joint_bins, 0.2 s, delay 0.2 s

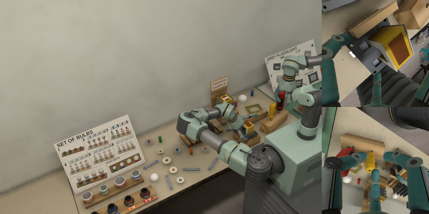R joints 128 56 -117 123 -101 102 119, 391 -279 246, 0 0 -100, 1 100 0, 38, tips 0 -27 146, 23 13 146, -23 14 146. L joints 95 22 -109 106 -98 49 -22, 451 -54 98, -1 -50 -87, 0 -87 50, 137, tips 0 112 126, 53 -24 148, -53 -24 148. Torso joints 347. Base. Camera -520 794 1344, 72 -28 -63, -44 -89 -12

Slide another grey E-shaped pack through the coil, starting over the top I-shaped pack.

128 128 128 128 128 128 128 67 128 128 128 128 128 128 128 128 128 128 128 128 128 128 128 128 255 128 128 128 131 125 128 125 125 128 128 128 128 128
